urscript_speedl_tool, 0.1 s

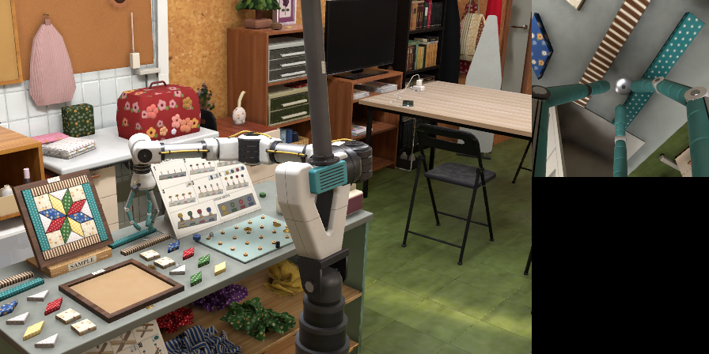R -409 904 2122, 0 100 3, -78 -2 62, 30, tips 0 -22 199, 18 11 199, -19 11 199. Base. Camera 1717, 0 32 95, 100 -1 0

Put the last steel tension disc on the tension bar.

speedl(in_tool([-0.010, 0.011, 0.056, 0.00, 0.01, -0.05]), a=5)
rq_move(211)
set_thumb([0.000, 0.000, 0.000])
set_index([0.000, 0.000, 0.000])
set_middle([0.000, 0.000, 0.000])
set_base([0.000, 0.000, 0.00])
